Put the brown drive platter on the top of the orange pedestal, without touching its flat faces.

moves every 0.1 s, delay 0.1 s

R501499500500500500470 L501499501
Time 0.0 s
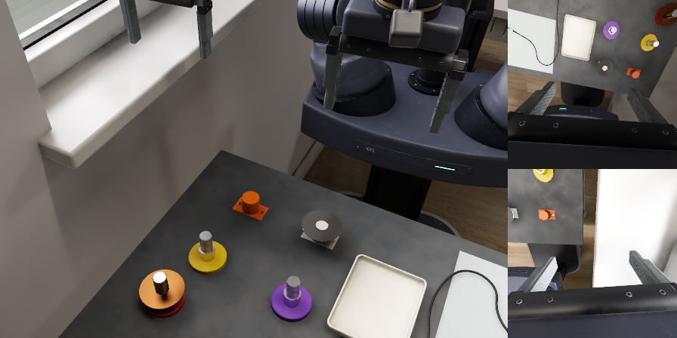C544 R466599420500600500407500536110e514526480 L534588364500600500407500536110e606532396

R505498493
R511497482
R515497469 L502500500
R516500458
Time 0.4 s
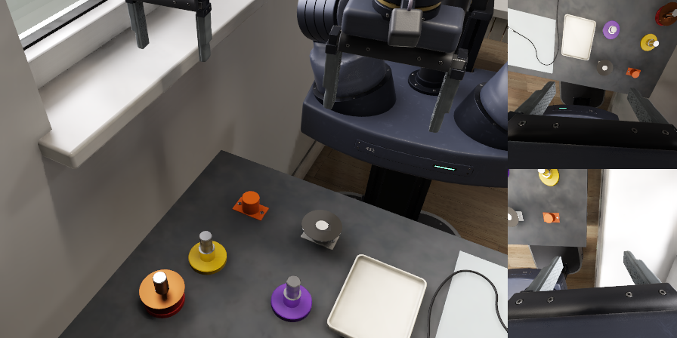C544 R468599415500600500407500536086e512526479 L534588364500600500407500536110e605533396

R515505450
R512510448
R507515448
R502520450
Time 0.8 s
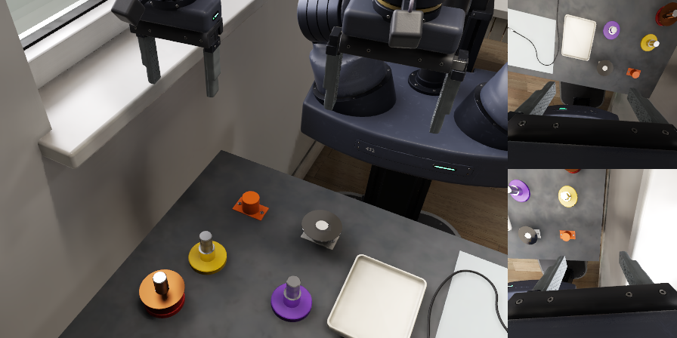C544 R473602394500600501407500536080e502529467 L534588364500600500407500536110e605532396

R498524452
R496528454 L501499501
R494531457
R492534458
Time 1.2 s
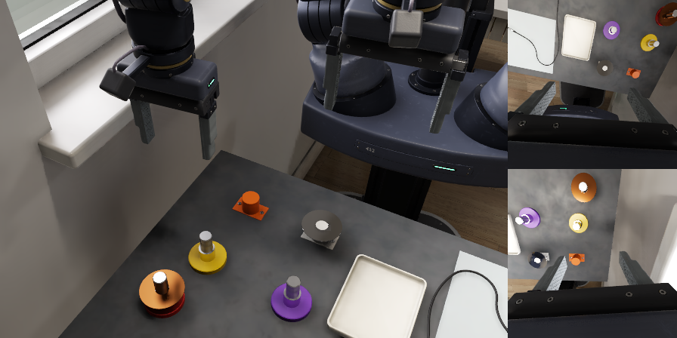C544 R472613373501600501407500536080e493535449 L534588364500600500407500536110e606532396

R490536462
R490539465
R491541469
R493539475
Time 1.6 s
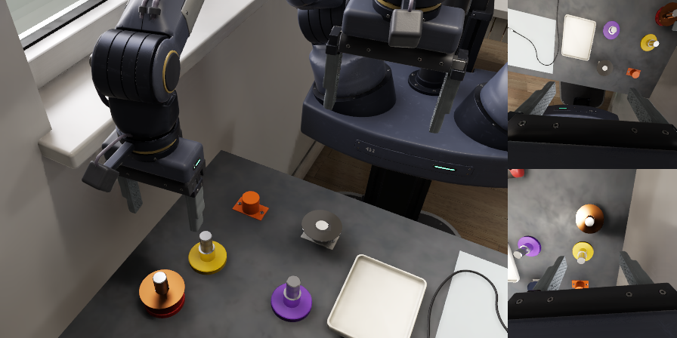C544 R468629357501600501407500536080e487546431 L534588364500600500407500536110e606532396

R495534482
R497529487
R499517493
R500507498
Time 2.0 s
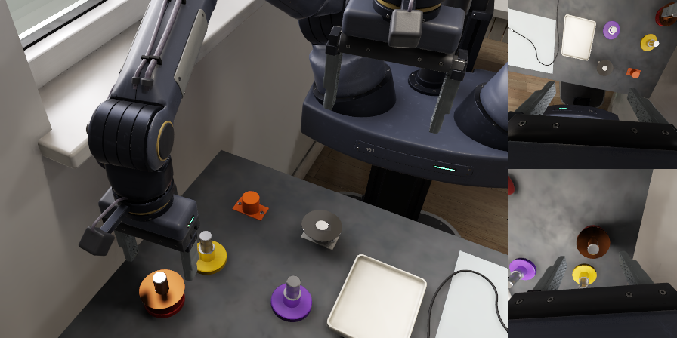C544 R466644349500600501407500536080e484557420 L534588364500600500407500536110e606532396

hold
hold
hold
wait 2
R502497501
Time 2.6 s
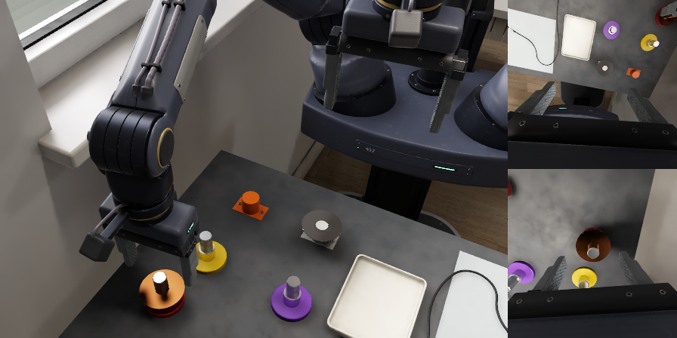C544 R465644349500600501407500536080e484557420 L534588364500600500407500536110e606532396

hold
hold
hold
R499509499
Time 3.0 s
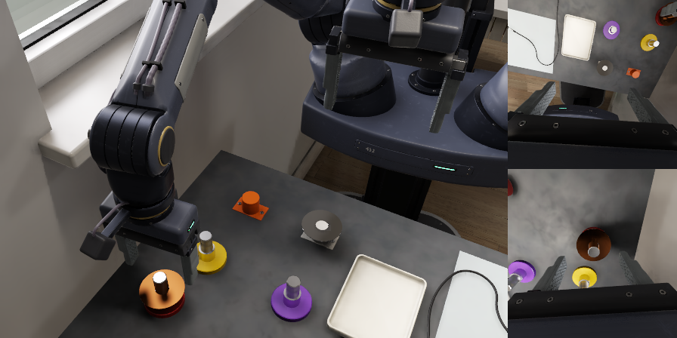C544 R466644349500600500407500536080e484557420 L534588364500600500407500536110e606532396

R497520498
R498526499e492516493
R500524500
R501520501
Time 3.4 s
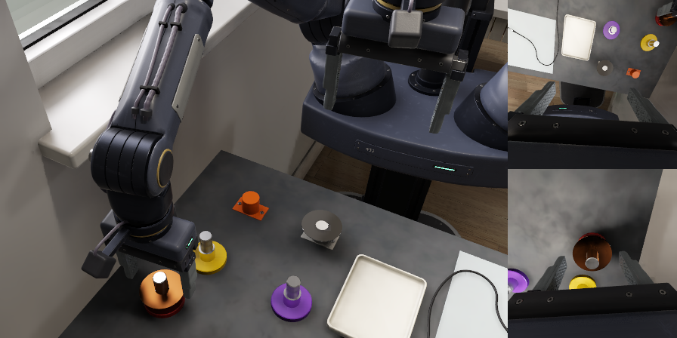C544 R465652348500600501407500536080e483561418 L534588364500600500407500536110e606532396

R501514501
R501507500
hold
hold
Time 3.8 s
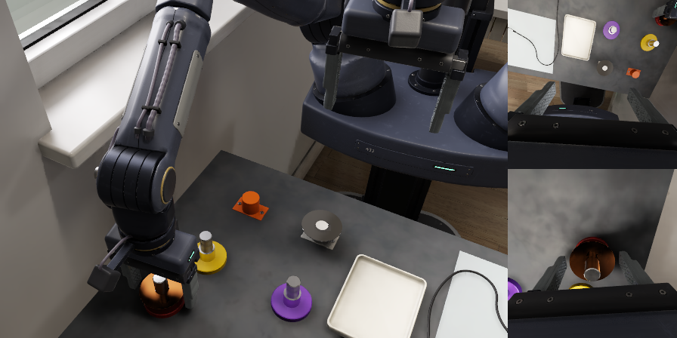C544 R465658348500600501407500536080e481564416 L534588364500600500407500536110e606532396

hold
R501498501500500500482
hold
hold
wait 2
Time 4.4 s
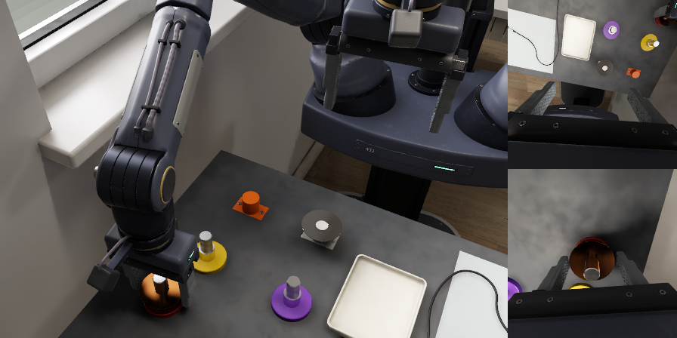C544 R465658348500600501407500536065e481564417 L534588364500600500407500536110e606532396

hold
R501498500500500500496
R501494500
R501490500
R501486501
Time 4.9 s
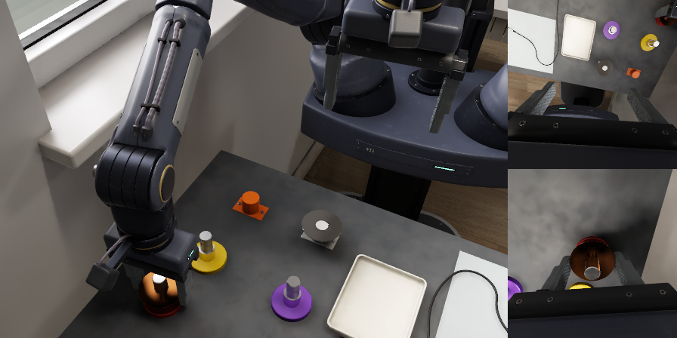C544 R465656348501600501407500536064e481564417 L534588364500600500407500536110e606532396

R501482501
R501478501
R501475501
R501475500
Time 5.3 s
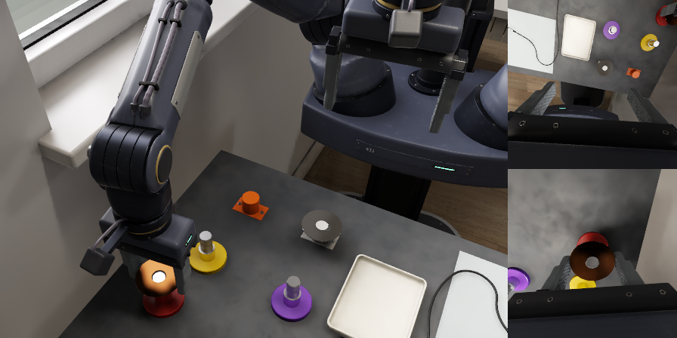C544 R465648348500600500407500536064e483560418 L534588364500600500407500536110e606532396

R501480500
R501489501
hold
hold
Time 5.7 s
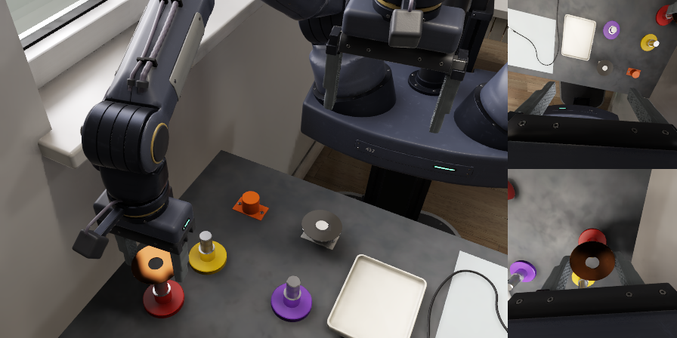C544 R465642348500600501407500536064e484558420 L534588364500600500407500536110e606532396

hold
R507496508
R513492516
R518489524
R523490531
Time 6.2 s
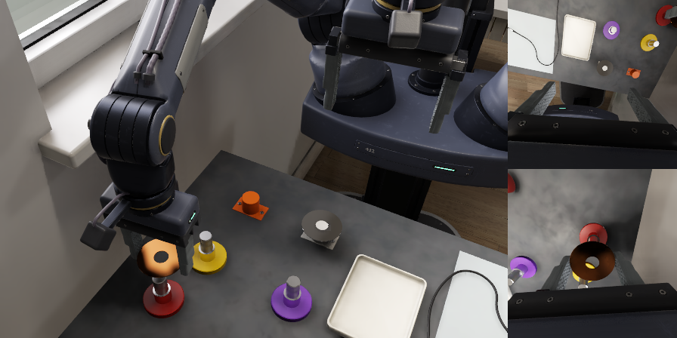C544 R467641351500600501407500536064e485554423 L534588364500600500407500536110e606532396

R528492538
R531495541500500500500
R532499543
R532503543
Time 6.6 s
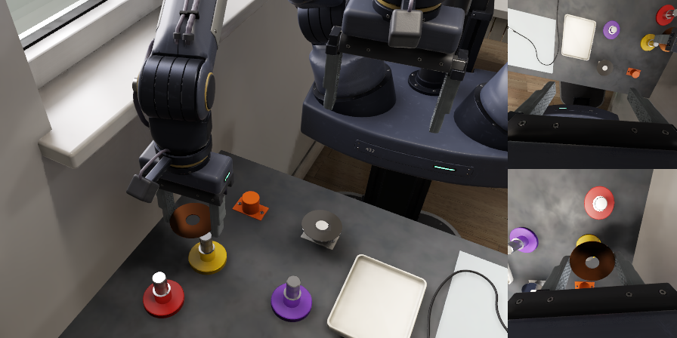C544 R479638369500600500407500536064e490541439 L534588364500600500407500536110e605532396

R531508542
R530514540
R526522536
R521527529
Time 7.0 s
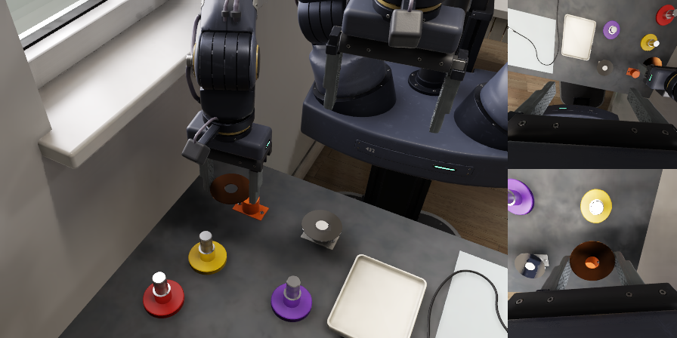C544 R492643386500600500407500536064e494535447 L534588364500600500407500536110e605533396

R515528519e494505494
R509526511
R504518505
R502511502
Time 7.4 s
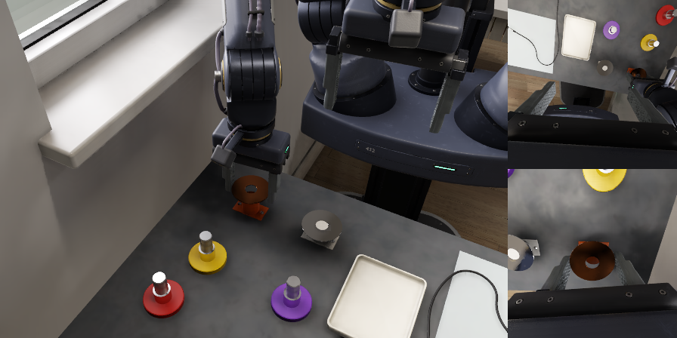C544 R497653393500600500407500536064e492537445 L534588364500600500407500536110e605532396

R501505501
hold
hold
hold
